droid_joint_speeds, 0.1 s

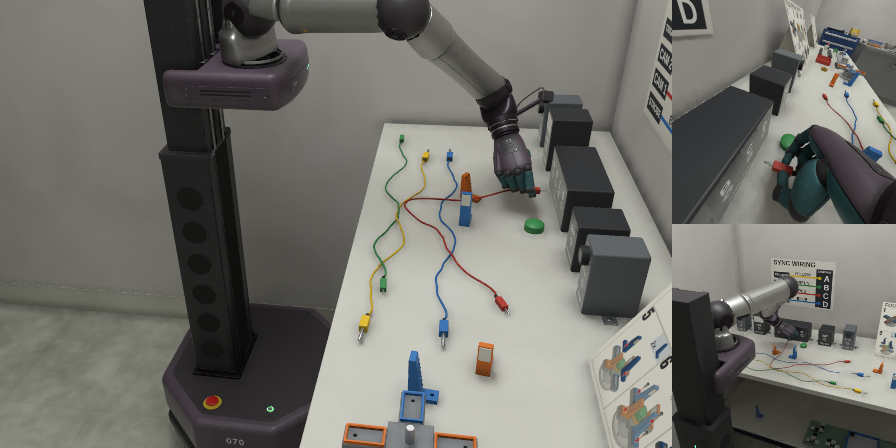R joints 22 85 49 77 65 -74 -15, 668 -42 43, 39 0 -92, 0 -100 0, 1, tips 17 34 106, 18 57 109, 7 45 62, -10 42 56, -22 42 51. Torso joints 799. Base. Camera 478 -1340 718, -16 85 -51, 99 17 -3

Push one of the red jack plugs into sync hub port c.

[0.00, 0.00, 0.00, 0.00, 0.00, 0.00, 0.00, 1.00, 0.000, 0.000, 0.000, 0.000, 0.000, 0.000, 0.000, 0.000, 0.000, 0.000, 0.000, 0.000, 0.000, 0.000, 0.000, 0.000, 0.000, 0.000, 0.00]
